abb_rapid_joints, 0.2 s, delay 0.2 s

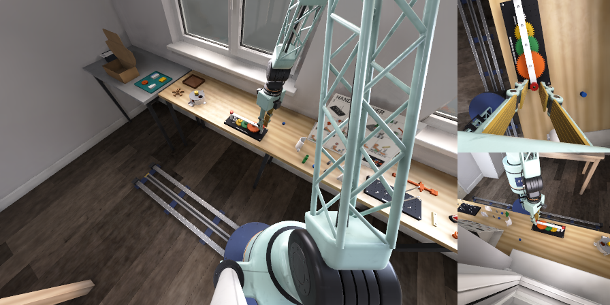R joints -3 43 116 0 21 142, 716 32 97, -1 0 -100, 64 -77 -1, 33. Torso joints 149. Base. Camera 50 213 804, 54 3 -84, 5 -100 0
MoveAbsJ [-2.6,43.4,115.6,0.4,21.4,142.4], vmax, fine, tool0;
g_MoveTo 33.1;
Set_torso [148.8];
Set_base [0.0,0.0,0.0];

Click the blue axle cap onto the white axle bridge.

MoveAbsJ [-2.7,42.6,116.1,-0.7,21.2,142.1], vmax, fine, tool0;
